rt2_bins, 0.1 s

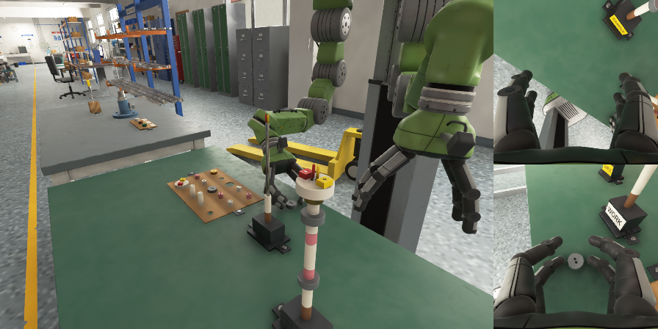R 431 226 28, 1 83 -56, 100 -1 0, 38, tips 18 -27 147, 18 27 147, -18 27 147, -18 -27 147. L 376 509 157, 15 3 -99, 82 -56 11, 126, tips 18 74 147, 18 -74 147, -18 -74 147, -18 74 147. Base. Camera 718 784 404, -27 -87 -41, -95 31 -4

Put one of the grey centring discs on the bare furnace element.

0 128 128 129 128 128 128 187 128 130 127 128 125 128 128 125 128 128 130 128 128 128 128 128 128 128 0 128 128 128 128 128 128 128 128 128 128 128 128 128 128 128
